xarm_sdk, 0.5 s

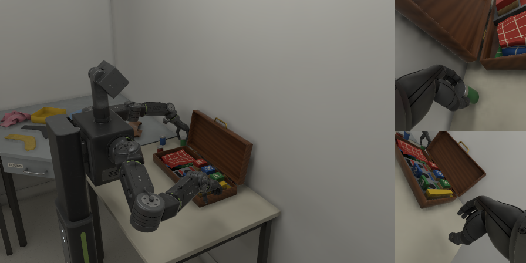R 372 -315 147, 19 9 -98, 89 41 21, 43, tips 12 12 104, 18 67 105, 3 68 105, -11 68 102, -24 69 92. L 660 374 52, 0 0 -100, -71 71 0, 30, tips 13 -20 104, 18 -62 105, 3 -62 105, -10 -57 102, -23 -59 92. Base. Camera -394 -1358 1048, 50 75 -42, 84 -55 2
right.set_servo_cartesian([371.5, -315.5, 147.2, 168.0, 0.1, 114.8])
right.set_gripper_position(458)
right.move_thumb(12.2, 11.7, 104.3)
right.move_index(17.5, 67.4, 105.3)
right.move_middle(3.1, 67.9, 105.0)
right.move_ring(-10.8, 67.9, 102.2)
right.move_little(-23.5, 69.3, 91.5)
left.set_servo_cartesian([660.2, 373.7, 52.3, -179.8, 0.0, -135.1])
left.set_gripper_position(314)
left.move_thumb(12.6, -19.7, 104.0)
left.move_index(18.1, -62.0, 105.2)
left.move_middle(3.0, -62.3, 104.8)
left.move_ring(-10.2, -56.9, 101.9)
left.move_little(-23.1, -58.8, 92.0)
base.move(0.0, 0.0, 0.0)

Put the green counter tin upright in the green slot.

right.set_servo_cartesian([371.3, -315.4, 147.4, 168.0, 0.0, 114.8])
right.set_gripper_position(461)
right.move_thumb(12.4, 12.0, 104.3)
right.move_index(17.5, 67.2, 105.3)
right.move_middle(3.2, 68.0, 105.0)
right.move_ring(-10.7, 67.4, 102.3)
left.set_servo_cartesian([640.2, 369.5, 84.4, -179.9, 0.1, -136.1])
left.set_gripper_position(159)
left.move_thumb(13.7, -32.1, 100.9)
left.move_index(17.6, -52.9, 103.3)
left.move_middle(3.3, -59.6, 104.7)
left.move_ring(-10.3, -57.3, 101.9)
left.move_little(-22.6, -59.0, 92.0)
base.move(0.0, -0.1, 0.0)
